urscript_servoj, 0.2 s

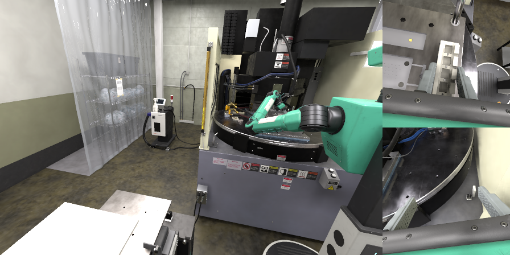R joints 8 57 1 133 -137 67 29, 560 -359 1190, 84 14 -53, 17 -99 0, 110. L joints 58 31 -32 88 -90 95 -45, 659 150 1212, 2 -68 -73, -100 -1 -1, 36. Torso joints 784. Base. Camera -769 676 1544, 92 18 -35, 21 -98 5
servoj([0.1347, 0.9920, 0.0167, 2.3241, -2.3998, 1.1685, 0.5022]) # right
rq_move(0) # right
servoj([1.0064, 0.5349, -0.5614, 1.5330, -1.5755, 1.6621, -0.7914]) # left
rq_move(172) # left
set_torso([0.784])
set_base([0.000, 0.000, 0.0000])

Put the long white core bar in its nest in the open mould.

servoj([0.1371, 0.9914, 0.0144, 2.3230, -2.4003, 1.1693, 0.5021]) # right
servoj([0.9994, 0.5352, -0.5612, 1.5297, -1.5761, 1.6559, -0.7980]) # left
rq_move(195) # left
set_base([0.000, 0.000, 0.0002])
